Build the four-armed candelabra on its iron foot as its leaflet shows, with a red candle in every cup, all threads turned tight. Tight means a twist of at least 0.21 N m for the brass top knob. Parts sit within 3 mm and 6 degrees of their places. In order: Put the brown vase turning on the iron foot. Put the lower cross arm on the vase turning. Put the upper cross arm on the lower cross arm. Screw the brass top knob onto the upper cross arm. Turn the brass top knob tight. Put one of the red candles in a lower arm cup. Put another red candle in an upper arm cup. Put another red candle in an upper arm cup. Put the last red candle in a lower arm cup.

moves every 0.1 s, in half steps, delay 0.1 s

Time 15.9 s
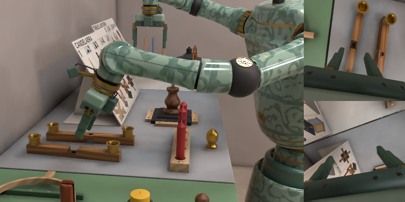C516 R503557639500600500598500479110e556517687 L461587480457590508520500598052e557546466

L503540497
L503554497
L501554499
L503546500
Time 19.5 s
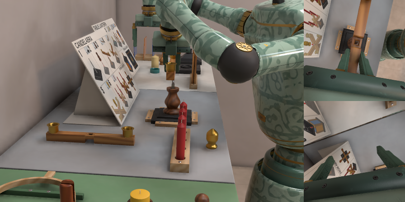C516 R503558639500600500598500479110e556517687 L522561548505590543599500489024e555538467

hold
L503498500
L503498500
hold
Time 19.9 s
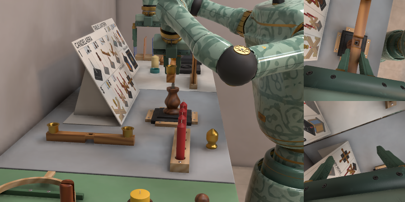C516 R503558639500600500598500479110e556517688 L522563550505590543599500489024e555540468

hold
L503508500
L504520501500502500500
L504528501
L501530501
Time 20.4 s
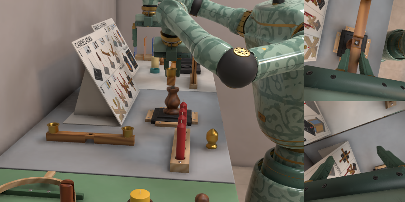C516 R503558639500600500598500479110e556517688 L523566550505590543599500488024e555541468

L500532500
L501534499e507528499
L501532499
L501528499
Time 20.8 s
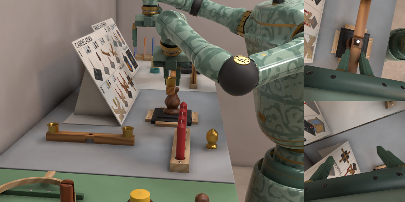C516 R503558639500600500598500479110e556517688 L523573550506590544599500488024e556546467

L501516499
hold
L501504499
hold
L501504499499500499529
